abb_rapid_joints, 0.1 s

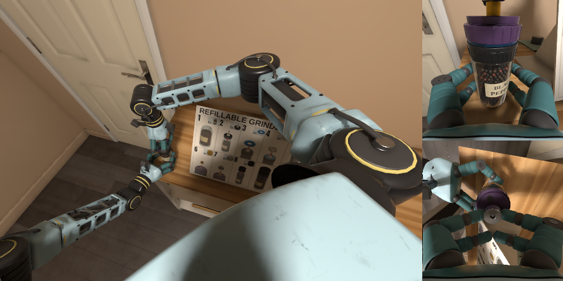R joints 79 26 -97 86 -98 81 -76, 484 -91 1016, -4 -4 -100, 73 -68 0, 18, tips 19 -17 109, 19 17 109, -19 9 104, -19 -8 104. L joints 57 17 -120 66 79 37 83, 495 -75 929, 48 -86 -17, -88 -48 0, 49, tips 18 32 131, 19 -33 131, -19 -34 131, -19 33 131. Torso joints 867. Base. Head -35 57. Camera 111 -40 1554, 45 -31 -84, -57 -82 0
T_ROB_R: MoveAbsJ [79.5,25.7,-96.8,85.9,-98.1,81.0,-75.6], vmax, fine, tool0;
T_ROB_R: g_MoveTo 17.8;
T_ROB_R: Set_thumb [18.6,-16.7,108.6];
T_ROB_R: Set_index [18.6,17.3,108.8];
T_ROB_R: Set_middle [-18.6,8.6,104.3];
T_ROB_R: Set_ring [-18.6,-8.3,104.2];
T_ROB_L: MoveAbsJ [56.6,16.8,-120.2,65.9,78.8,37.0,82.6], vmax, fine, tool0;
T_ROB_L: g_MoveTo 49.1;
T_ROB_L: Set_thumb [18.4,32.1,130.9];
T_ROB_L: Set_index [18.6,-33.2,130.6];
T_ROB_L: Set_middle [-18.6,-33.9,130.6];
T_ROB_L: Set_ring [-18.6,32.7,130.6];
Set_torso [866.6];
Set_base [0.0,0.0,0.0];
Set_head [-34.7,56.8];

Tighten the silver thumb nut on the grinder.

T_ROB_R: MoveAbsJ [77.8,25.5,-94.7,86.1,-98.1,81.3,-40.5], vmax, fine, tool0;
T_ROB_R: g_MoveTo 3.2;
T_ROB_R: Set_thumb [18.6,-11.3,105.7];
T_ROB_R: Set_index [18.6,8.8,103.9];
T_ROB_R: Set_middle [-18.6,8.4,104.2];
T_ROB_R: Set_ring [-18.6,-8.2,104.2];
T_ROB_L: MoveAbsJ [56.3,16.5,-120.3,65.3,78.6,37.2,83.0], vmax, fine, tool0;
T_ROB_L: g_MoveTo 34.5;
T_ROB_L: Set_thumb [18.2,0.0,120.9];
T_ROB_L: Set_index [19.6,16.7,103.6];
T_ROB_L: Set_middle [-17.6,17.1,103.6];
T_ROB_L: Set_ring [-17.6,-17.3,102.6];
Set_base [0.0,-0.1,0.0];
Set_head [-34.5,56.8];
